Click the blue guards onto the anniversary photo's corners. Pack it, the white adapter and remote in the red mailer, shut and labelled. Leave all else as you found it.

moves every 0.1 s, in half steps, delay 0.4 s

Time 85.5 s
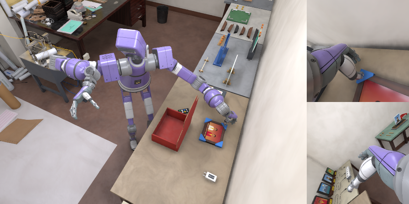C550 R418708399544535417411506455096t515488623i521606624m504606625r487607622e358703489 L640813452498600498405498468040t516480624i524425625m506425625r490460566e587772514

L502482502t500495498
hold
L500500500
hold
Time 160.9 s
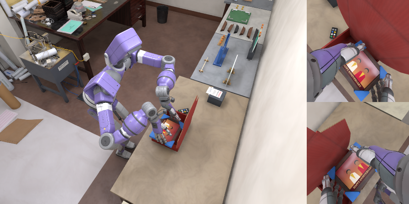C550 R524775425549570552493562422040t569587587i533637604m506648608r479638604e444761390 L530776433484570430438438452039t569412586i533363603m506353609r478361604e529734527

hold
Rm501481514r503479514
hold
hold
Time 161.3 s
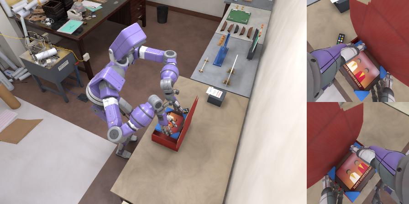C550 R531775437547570554497562422040t569587587i533637603m506648608r479638604e451761398 L536776445487570430440438449039t569412586i533363603m506353609r478361604e531734539

hold
Rm501480514r504480515
hold
hold
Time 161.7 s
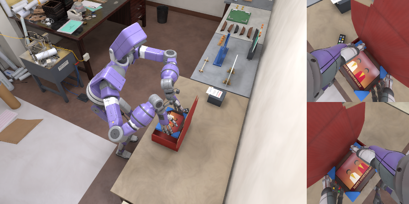C550 R531776436547570554497562422040t569587587i533637603m506648608r478638604e452761398 L536776444487570430440438449039t569412586i533363603m506353609r478361604e532734539

Lr503522515
hold
hold
Rm501480515r504480514
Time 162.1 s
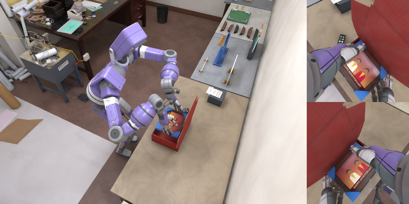C550 R531775436547570554497562422040t569587587i533637603m506648608r478639604e452761398 L536776445487570430440438449039t569412586i533363603m506353609r478361604e532734539

R510502523
R514516522 L488514480
R520536523511494494500 L495534481
R522554523 L497552480489502504500
R522564523511494494500i500503496m501484512r503484511 L494560479i500499499m501516513r503520514
R516566522m501485512r503485511 L490562479i500497497m501513510r502516512
R512566520m501486511r503486511 L488562478m501512510r502515512
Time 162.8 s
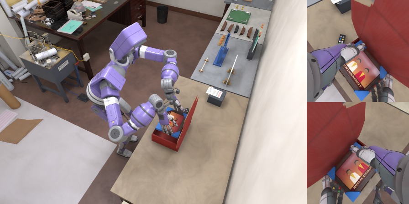C550 R532777437547570554497562422040t569587587i533638603m506648608r478639604e451762399 L536778445487570430440438449039t569412586i533363603m506353609r478362604e532735539

R510560521r503486511 L486558480m502512509r502515512e494538499
R509552519m501486512r503486511 L486552480m502511510r503515512e493532497
R509540519509496494500r503487511 L487538482m502512510r503515512e496524499
R507530519m501486512 L487528482m502512510r502515512
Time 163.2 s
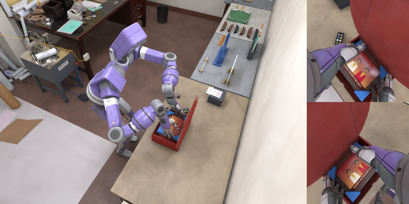C550 R534790437546570555498563422041t569587587i533638603m505649607r478639603e448767400 L538790445488570430441438449041t569412586i533361601m505352608r478361603e531743540

R507532519r502488510 L489530482m500511509r501514512
R511534516i500505494m499487511 L491536481r499513511
R508530511i500506493r500489509 L494536487i498499499m498510509
R507526505i499506492m498488510 L499534494m497509509r498513511
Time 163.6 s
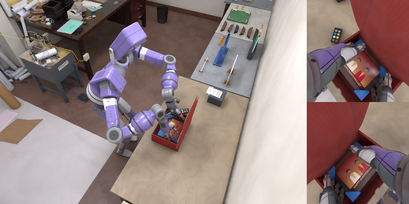C550 R534799437547570554499562421041t569587587i533638603m507649607r480640603e446769401 L538798445489570430439439449042t569412586i535360600m508351607r480360603e530746539

R504522499i497506492m497489509r498491508 L504530499i495499499m496509508r497513510
R501520494i496506492m497491508r498492507 L505528505m495508507r496511509
R501520492i495506491m497492507r498494505 L505526507i494497498m495506505r495509507
R498520490i495508490m497494505r498496503 L505526507i494495496m495503503r495507505
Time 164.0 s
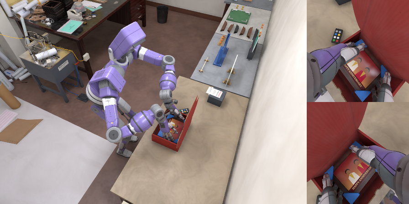C550 R534800437547571552500560420041t569587587i537639602m508648608r481639604e445770401 L538799445492572431437443448041t569412586i537361600m510352607r482360603e530746538

R501520492i494508489m497496503r497498501 L507526505i492493495m497501501r495505503
Rm498499501r498501499 Li491492494m498499499r495503501
Ri492508492m498500500r498503498 Li490491493m499498498r495501500
Ri490508493m498501499r499504497 Li489490492m499497497r496499499
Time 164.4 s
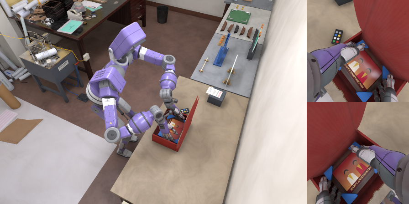C550 R533801435548569554502561421038t569587587i539637601m506644611r479635608e443769400 L538800446491570429436441450037t569412586i540365603m505356611r480365607e531747541

Ri488508495m499502499r500505495 L505526503495498517500i488490491m500497497r496499499
Ri495502500m500503497r501504495 Li495498498m501496496r499497497
Ri502497505m502504496 Li502503503m501496496r502495495
Ri504496505m502503497r501502498 Li504504504m501496496r503495496
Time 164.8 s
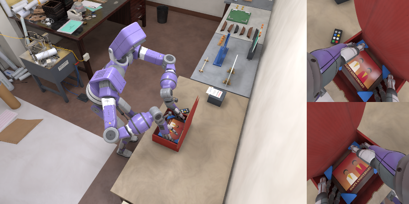C550 R533801435548568556503562422039t569587587i539638598m504645610r477637606e442769400 L538800446490569428436440451039t569413586i539362602m504354610r477364606e531748542

Ri503497504m502505494 Li504503502m501497496
Rm501503496 Li502501501
Ri501499501 Lr501500500
R500502500 Lm501498498
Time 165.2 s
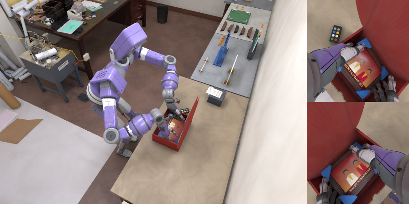C550 R533803435547566558501566424043t569587587i531643597m505648609r477641601e441769400 L539802447486567427441435452043t569413586i530358598m505351607r476360602e531750544

hold
hold
hold
R500484500i500498502m500502497r500498502 L500484500i500500499m500501501r500499499
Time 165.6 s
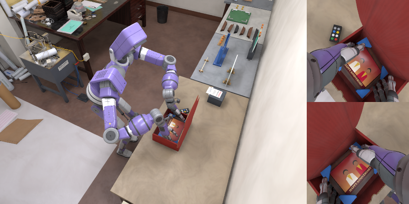C550 R533803435547566559501566425042t569587587i534640600m506648609r478642600e441769400 L539803447485566427441434453043t569413586i533359600m506349604r478358601e531750544

R500464500m500502498 L500464500t499499500i500501501m500503504r500501501
R500440498m500502498 L500440500t497498499i500504504m500506506r500504504e506464501
R500426500i500499502m500506493 L500426500t495497499i499508508m500509508r501507506e506458499
R500412500t499501500i499498503m500503496r500498502 L500412500t495496499r501506506e506450499
R500408500t497502499i499496504m500501499r500497503 L500408500t503502501i500498498m500496497r500498498e504450497
